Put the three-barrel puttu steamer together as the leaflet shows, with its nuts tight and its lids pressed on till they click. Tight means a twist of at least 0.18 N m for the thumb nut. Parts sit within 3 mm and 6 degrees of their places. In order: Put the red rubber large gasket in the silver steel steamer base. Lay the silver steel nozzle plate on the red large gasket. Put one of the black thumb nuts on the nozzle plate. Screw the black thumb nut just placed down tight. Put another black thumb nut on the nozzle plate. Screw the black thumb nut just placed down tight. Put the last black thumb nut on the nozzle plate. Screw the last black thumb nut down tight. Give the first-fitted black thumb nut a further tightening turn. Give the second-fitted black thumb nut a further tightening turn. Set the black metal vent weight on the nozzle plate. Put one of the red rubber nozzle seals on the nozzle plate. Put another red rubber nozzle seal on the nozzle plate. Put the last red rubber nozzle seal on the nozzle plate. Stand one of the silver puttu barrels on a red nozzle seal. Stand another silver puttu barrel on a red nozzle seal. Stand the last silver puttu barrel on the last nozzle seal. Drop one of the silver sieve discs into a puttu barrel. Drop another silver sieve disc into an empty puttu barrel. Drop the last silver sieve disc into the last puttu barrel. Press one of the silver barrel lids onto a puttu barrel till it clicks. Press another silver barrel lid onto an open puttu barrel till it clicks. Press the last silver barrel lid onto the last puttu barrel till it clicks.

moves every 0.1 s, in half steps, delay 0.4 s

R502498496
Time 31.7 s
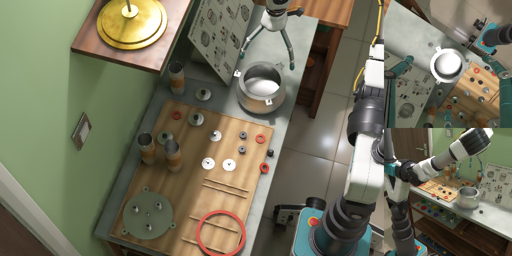C562 R549866514500600500472500404175t500404700i583548700m417548700e636794534

hold
R503498498498502501500
R507498500498504501500
R513500500494506502500
R516500501491510502500
R520502500490512503500e531530515
R522504499487516502500e536534515
R525506497484516505500e540542517
R527508493480518503500e542554523
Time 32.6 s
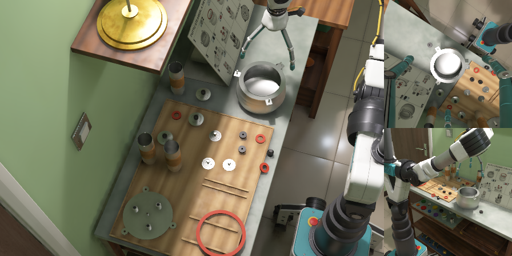C562 R550867515499600499470499404175t500404700i583548700m417548700e638795535

R527510490475520503500e543562525
R527512483472520503500
R525514477471520504500
R522516469470518503500
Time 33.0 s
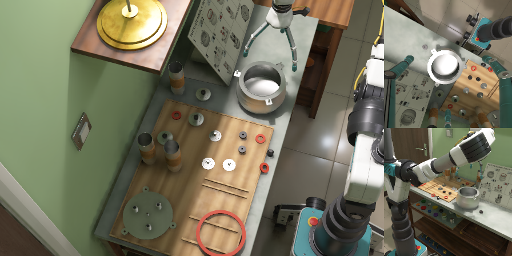C562 R553868514497600491463491408175t500404700i583548700m417548700e643800537

R519516461466516501500
R513516453464514499500e515592526
R508514444463510497500e506598528
R506512434462506496500e491604529
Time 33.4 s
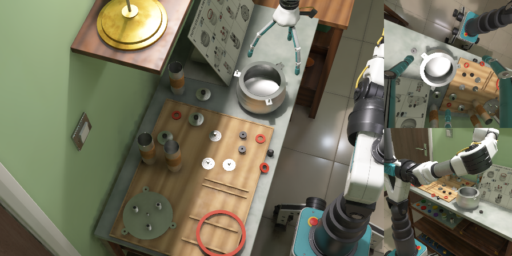C562 R557870512493597477453476415175t500404700i583548700m417548700e650811541

R500508426462502496500e479606528
R496504421464496495500e465600526
R491500417469490495500e446592525
R487500418475482496500e435586523
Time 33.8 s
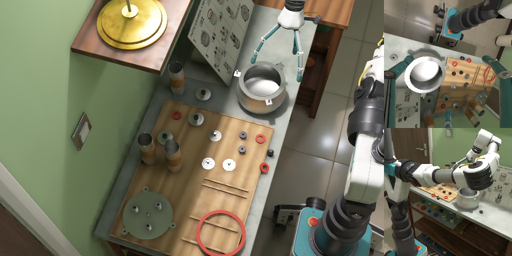C562 R560872502489589456446458427175t500404700i583548700m417548700e653830546

R482500421480476500500e420574520
R474502425488470504500e408562513
R468502429497466510500e394548509
R460504433506460515500e384534504
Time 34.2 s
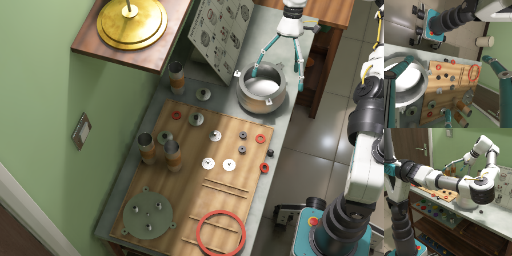C562 R560873490492580441445447435175t500404700i583548700m417548700e648843550

R457504435513458518500e373520497
R454502437520456520500e371502491
R452500439523456521500e371486484
R453498440527456523500e376470477
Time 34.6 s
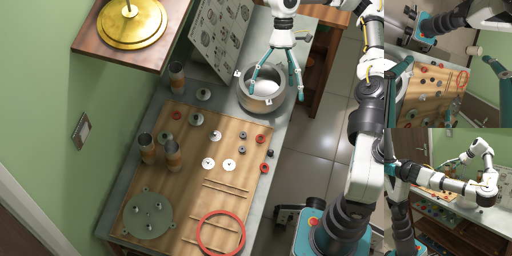C562 R556873478501575434456441432175t500404700i583548700m417548700e632855553

R456496443528458521500e381460471
R458492447533460521500e388450466
R462490449534462519500e397442462
R464488455534466519500e409432458
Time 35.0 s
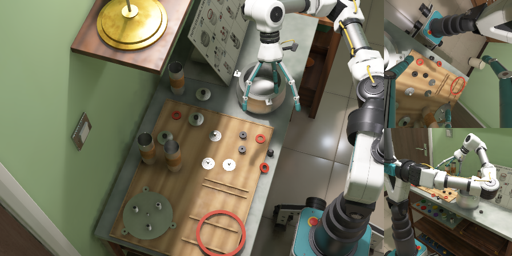C562 R549875468508581442481444419175t500404700i583548700m417548700e609857552

R467486459533468518500e421432457
R471486464533472518500e435432459
R475486469532476516500e441438457
R475486473531480515500e452436459
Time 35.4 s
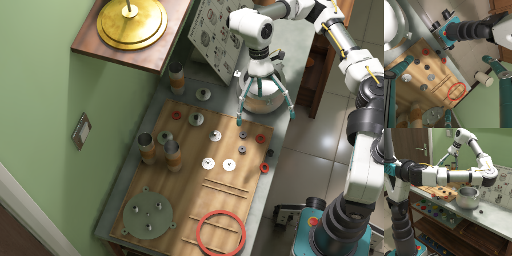C562 R541875461511591460508459409175t500404700i583548700m417548700e588849546

R479486478527482513500e463442463
R483486483524484509500e471448467
R486488485520488510500e477462475
R490490487516492508500e486470481
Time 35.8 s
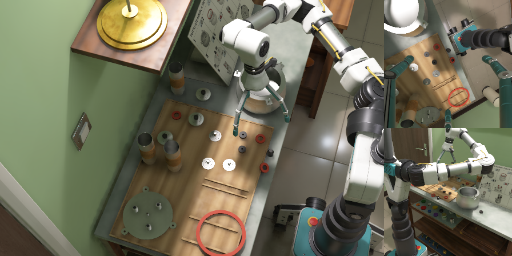C562 R535874456507598479527478406175t500404700i583548700m417548700e575838539

R493494490512494506500e492480489
hold
hold
hold
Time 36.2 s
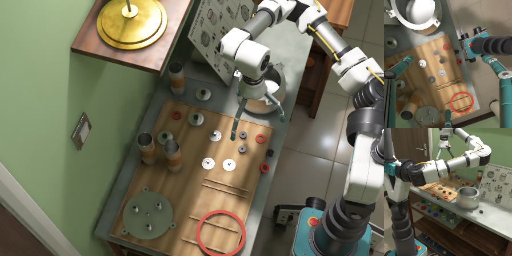C562 R532872454503600494537494407175t500404700i583548700m417548700e568828532

hold
hold
R502496496
R504494495
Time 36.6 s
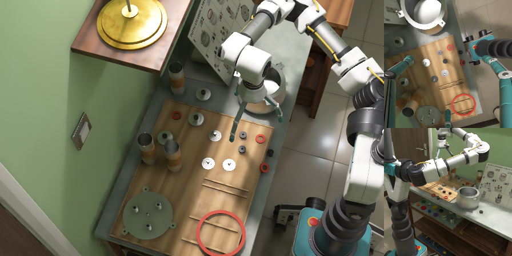C562 R530871454500600500539500408175t500404700i583548700m417548700e566825530

hold
hold
R502498496
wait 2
R497506482500498500500e499492496
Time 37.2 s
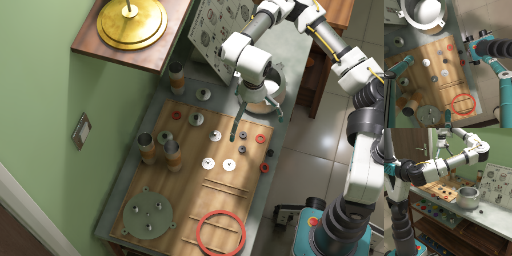C562 R531871454500600500539500408175t500404700i583548700m417548700e566825530

R491518464500496500500e493480488
R480536430498492501500
R471554397498488501500
R464570370497484502500
R458580357497484502500
R458584349497482502500
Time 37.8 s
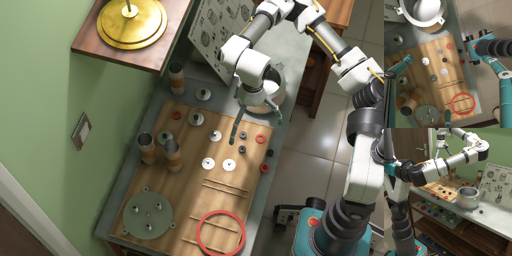C562 R530873451500600500541500409175t500404700i583548700m417548700e566824529

R460584348495482504500
R460584348496482505500
R458586349496482505500
R458588352496484505500
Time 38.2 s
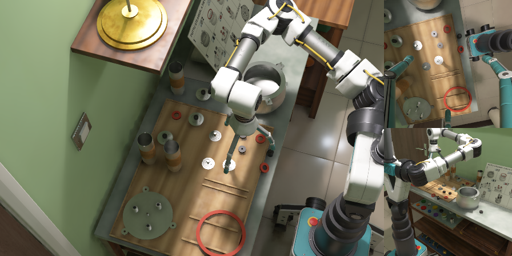C562 R523884430500600499548499412175t500404700i583548700m417548700e553824516

R458594357495484504500
R462600369494484505500
R467602385495484504500
R477592415496486505500
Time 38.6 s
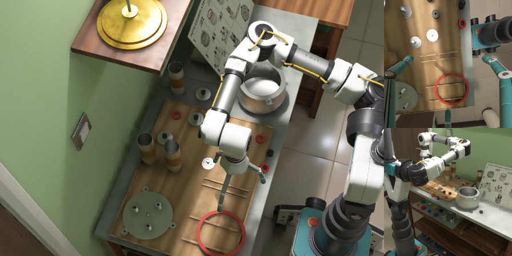C562 R516899405499600497557498418175t500404700i583548700m417548700e538830496

R485574446498490504500
R494550472
R497530490497496502500
R501514494
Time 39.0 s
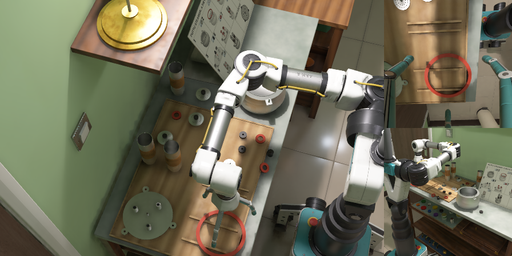C562 R509915384498600495564498424175t500404700i583548700m417548700e530839476

hold
hold
hold
R500510497504500502500
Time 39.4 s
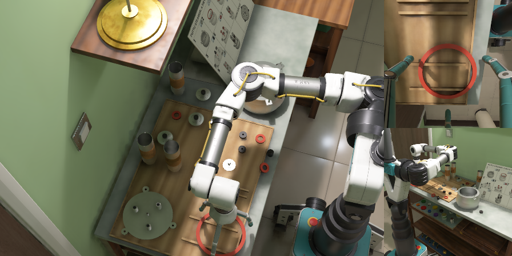C562 R507924379497600494567498426175t500404700i583548700m417548700e529845470

R500520497505500504500
R499530496
R499530496
R500524497503502500500
R500516497t500503500i498499500m502499500
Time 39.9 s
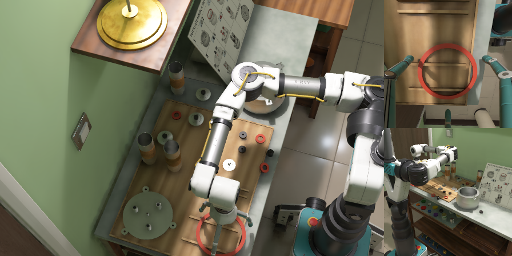C562 R507925379496600494568498426175t500404700i583548700m417548700e529846470

R502508499t500508500i493496500m507496500
R502504499500500500500t500512500i490494500m510494500
R502502499t500511500i490495500m510495500
R500502497t500508502i490494503m510494503
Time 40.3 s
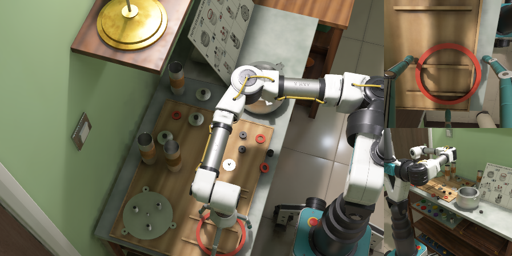C562 R507930379495600496568500426175t500404700i583548700m417548700e528848468

Rt500521505i471483506m529483506
Rt500537504i451471504m548472504
Rt500540503i447469502m551470502
R502502499i448470502
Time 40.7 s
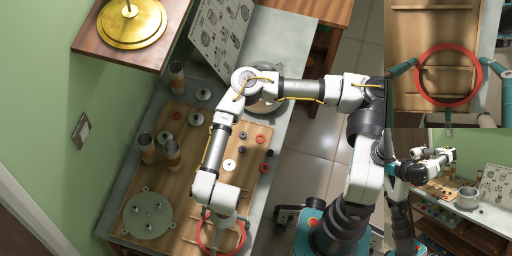C562 R507931379495600496567500426160t500414699i575544699m425543699e528848468

Ri448469502m551469502
hold
R502496496
R502486496
R504468502
